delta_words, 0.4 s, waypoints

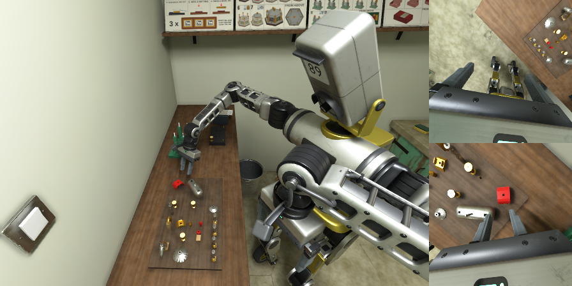R -160 710 716, -22 94 -26, -76 0 64, 38. L 129 430 221, 0 100 0, -47 0 88, 110. Base. Camera 809, -2 61 80, 100 3 0

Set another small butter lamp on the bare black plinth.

R right 25 down 21 near 134 tipaway 0 B500500500
